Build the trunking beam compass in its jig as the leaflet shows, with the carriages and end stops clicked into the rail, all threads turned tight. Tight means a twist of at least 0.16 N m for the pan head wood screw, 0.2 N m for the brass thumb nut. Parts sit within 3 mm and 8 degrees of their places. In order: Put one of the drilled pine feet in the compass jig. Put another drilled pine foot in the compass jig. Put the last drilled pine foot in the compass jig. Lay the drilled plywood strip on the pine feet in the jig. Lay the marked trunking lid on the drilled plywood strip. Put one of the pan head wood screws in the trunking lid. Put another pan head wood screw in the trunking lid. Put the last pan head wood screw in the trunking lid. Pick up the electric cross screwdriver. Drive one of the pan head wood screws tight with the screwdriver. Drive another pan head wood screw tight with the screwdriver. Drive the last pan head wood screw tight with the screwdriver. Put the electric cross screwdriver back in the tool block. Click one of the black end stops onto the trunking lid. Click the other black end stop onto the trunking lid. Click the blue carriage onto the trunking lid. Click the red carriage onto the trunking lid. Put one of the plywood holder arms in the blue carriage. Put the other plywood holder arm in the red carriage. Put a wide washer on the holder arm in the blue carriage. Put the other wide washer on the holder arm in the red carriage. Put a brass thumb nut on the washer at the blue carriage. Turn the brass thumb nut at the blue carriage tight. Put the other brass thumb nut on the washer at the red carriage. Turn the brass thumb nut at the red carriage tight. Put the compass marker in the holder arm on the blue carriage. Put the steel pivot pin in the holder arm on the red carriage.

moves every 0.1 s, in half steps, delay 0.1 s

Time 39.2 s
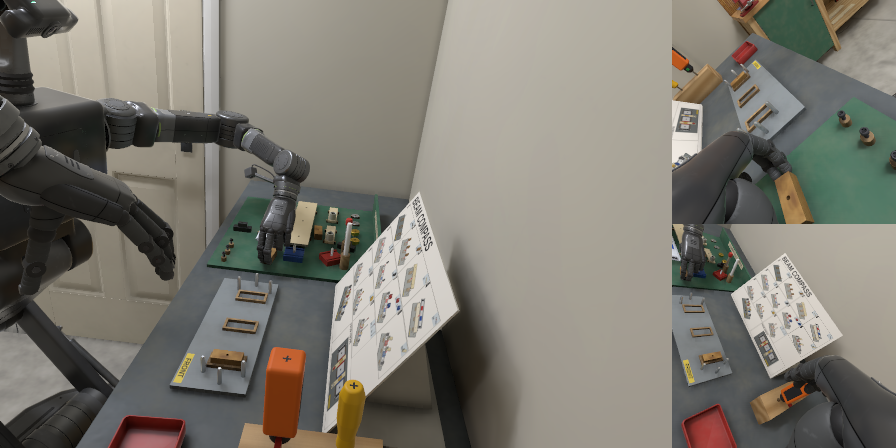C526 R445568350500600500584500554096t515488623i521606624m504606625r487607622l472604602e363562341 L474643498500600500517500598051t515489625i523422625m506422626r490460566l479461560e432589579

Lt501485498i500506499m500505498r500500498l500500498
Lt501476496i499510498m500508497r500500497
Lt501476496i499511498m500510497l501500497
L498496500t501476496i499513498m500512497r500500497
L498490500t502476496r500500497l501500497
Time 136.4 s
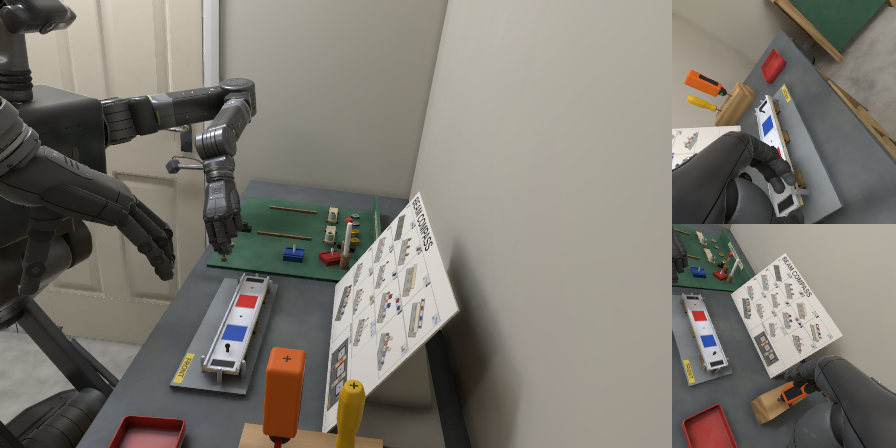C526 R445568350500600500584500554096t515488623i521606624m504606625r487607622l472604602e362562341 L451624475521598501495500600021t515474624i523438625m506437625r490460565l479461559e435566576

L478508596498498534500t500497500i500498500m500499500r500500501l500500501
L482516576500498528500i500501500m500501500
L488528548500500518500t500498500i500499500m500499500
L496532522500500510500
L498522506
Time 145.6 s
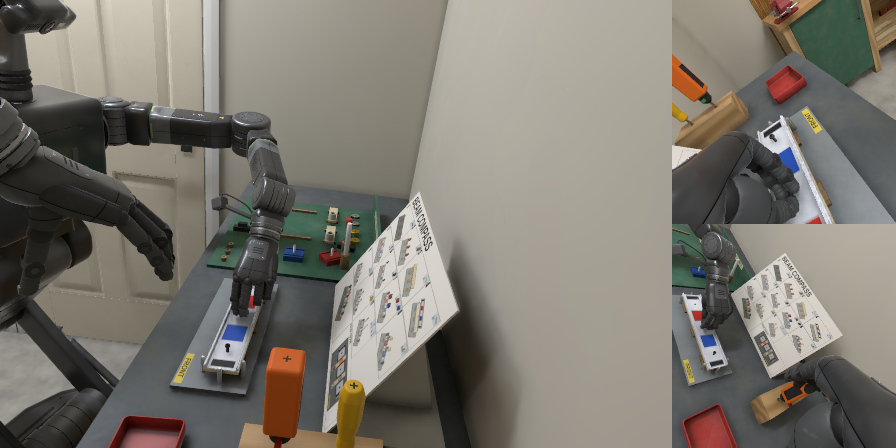C526 R445568350500600500584500554096t515488623i521606624m504606625r487607622l472604602e362561341 L469636431492599493505507600001t515462625i524445626m506446625r490459562l478461556e454578532

Lt500501500i500498500m500499500
L498494502t500502500i500498500m500498500
Lt500503500i500497500m500497500
L498490502t500506500i500494500m500494500r500500501
L498478502t500507500i500492500m500492500r500500502l500500502
L498460508t500505500i500494500m500494500
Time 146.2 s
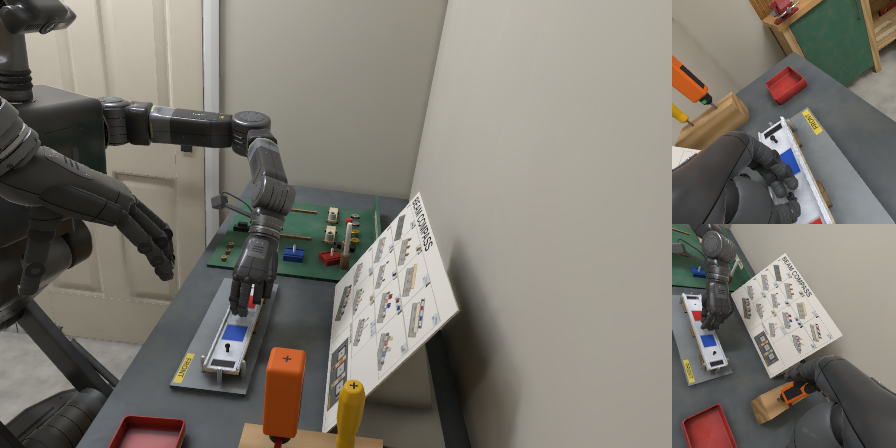C526 R445568350500600500584500554096t515488623i521606624m504606625r487607622l472604602e362561341 L468635431492599493505507600011t515467625i524440626m506440625r490459563l478461556e454578532

L490448532500498498500m500497500r500500502
L480448562502496498500l501500501e488458562
L470462590504494496500r500501501l501500501e480462584
L466482604i500501499r500501501e472476594
L464496610504496498500l500500501
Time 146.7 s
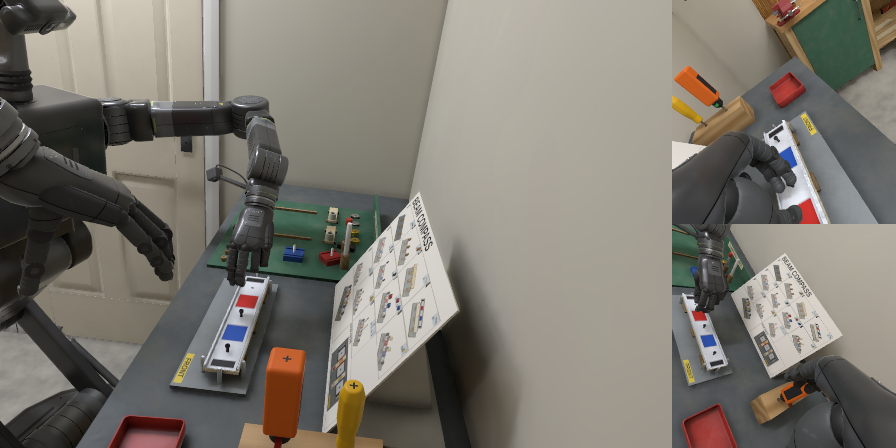C526 R445568350500600500584500554096t515488623i521606624m504606625r487607622l472604602e362561341 L464624447494600495502506600019t515470625i524436626m506436625r490460565l479461559e450569548

L464498608504496498500
L464500608504496498500
L466500608504496498500
L464500610504494498500
L464498608504496496500e426506590
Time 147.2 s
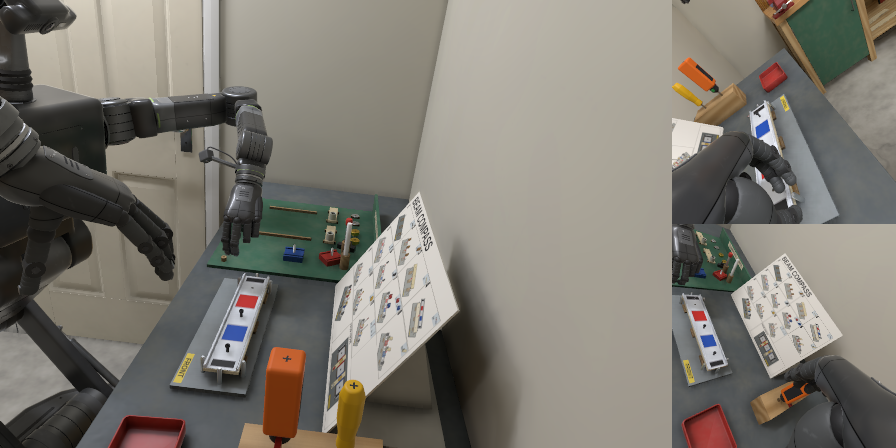C526 R445568350500600500584500554096t515488623i521606624m504606625r487607622l472604602e362562341 L456624471497600497499503600019t515470625i524437625m506436625r490460566l479461560e440570569

L464500606504496496500e418508586
L466502600504496498500
L472510588504496500500
L478516568
L486526540502498500500
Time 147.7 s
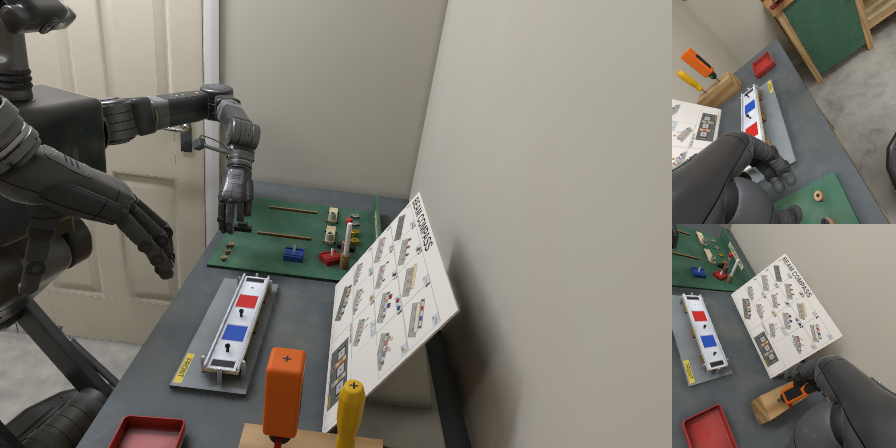C526 R445568350500600500584500554096t515488623i521606624m504606625r487607622l472604602e362561341 L448626498500600499494501600019t515470625i524437625m506436625r490460566l479461560e417574593

L494530516
L500520502
hold
hold
hold
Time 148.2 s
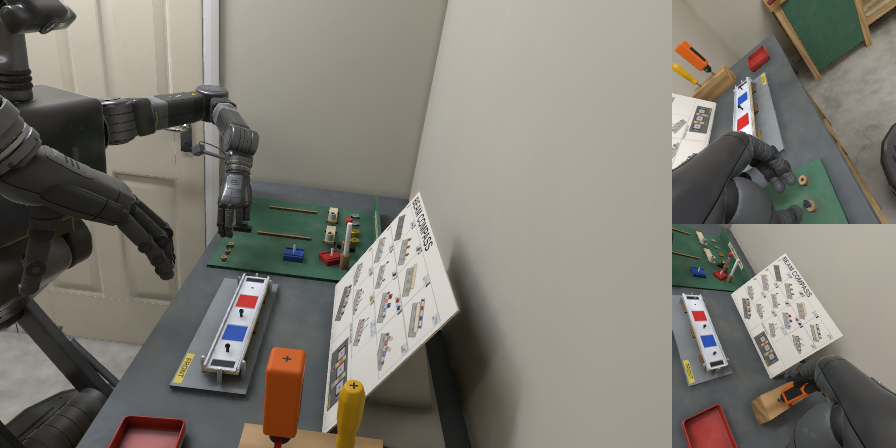C526 R445568350500600500584500554096t515488623i521606624m504606625r487607622l472604602e362561341 L447631500500600500494500600019t515470625i524437625m506436625r490460566l479461560e415575594

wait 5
L500514500500500498500
L500528500
L498538500
L498536500
L498530500
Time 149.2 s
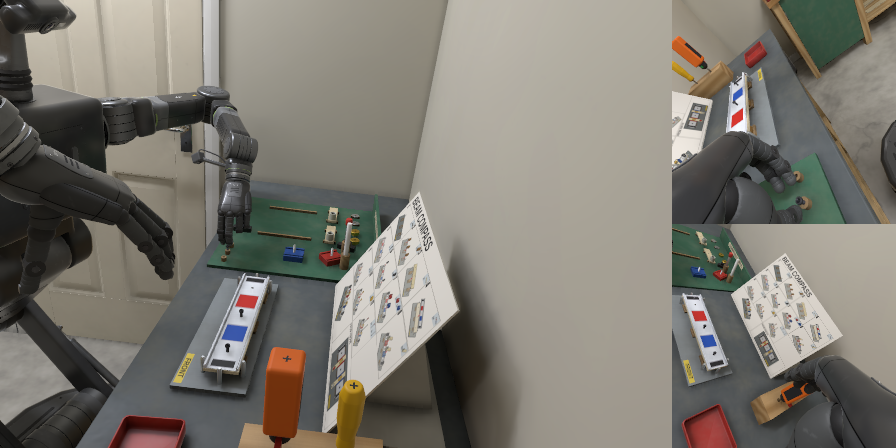C526 R445568350500600500584500554096t515488623i521606624m504606625r487607622l472604602e362561341 L447636500500600500494500600019t515470625i524437625m506436625r490460566l479461560e416576593

L498522500
L498512500
hold
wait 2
Lt500494500i500504500m500505500
hold
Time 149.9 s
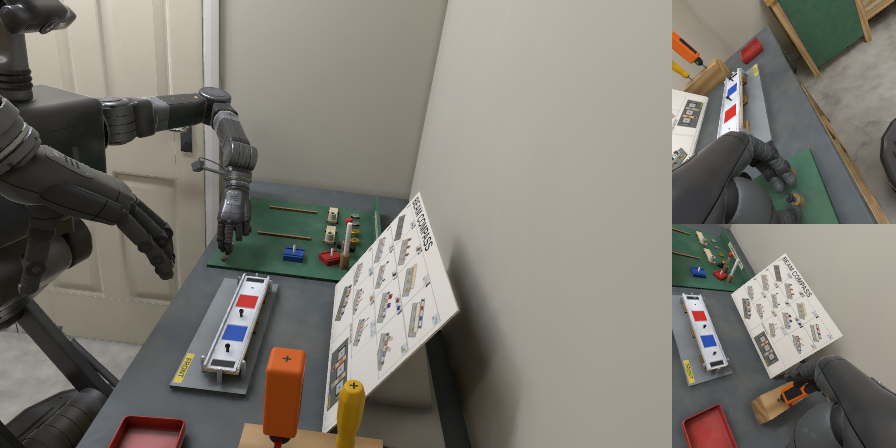C526 R445568350500600500584500554096t515488623i521606624m504606625r487607622l472604602e362561341 L447641500500600500494500600019t515470625i524437625m506436625r490460566l479461560e416577593

Lt500494500m500505500
Lt500495500i500504500m500505500
Lt500495500m500505500
Lt500495500i500504501m500505500
Lt500499500i500504501m500505500
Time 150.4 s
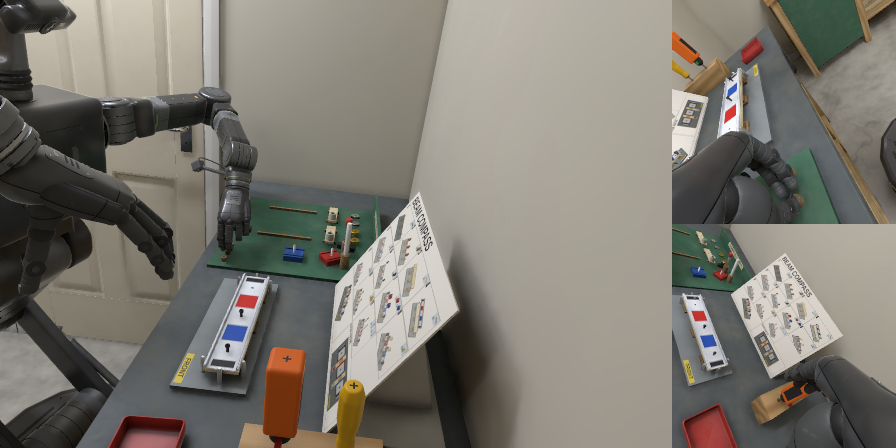C526 R445568350500600500584500554096t515488623i521606624m504606625r487607622l472604602e362561341 L447641500500600500494500600004t515462625i524443625m506444626r490460566l479461560e416577593

Lt500500499i500505500m500500499
Lt500494499i500502499m500502499
Lt500493498r500500498l500500498
hold
L500496500i499501499m500502499r500500498
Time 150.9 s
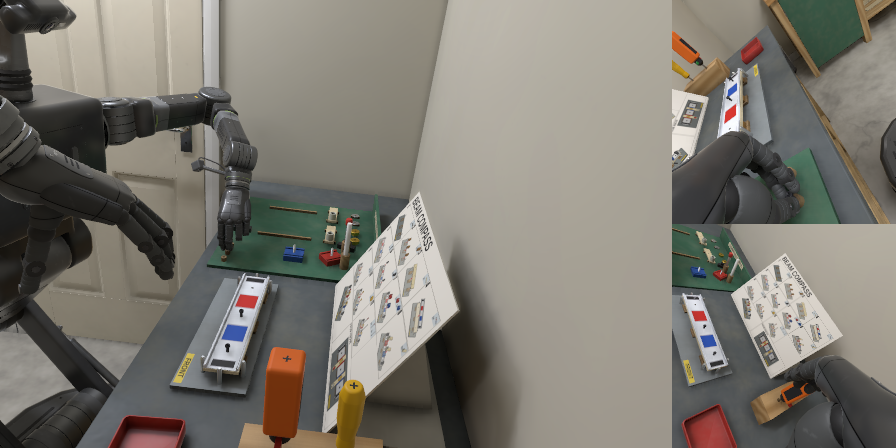C526 R445568350500600500584500554096t515488623i521606624m504606625r487607622l472604602e362561341 L447641500500600500494500600001t515462625i524446626m506446626r490460566l478461559e416577593

L500494500i499502499r500499498l501500499
L500488500
L498484500
L498482500
L498472500502502500500
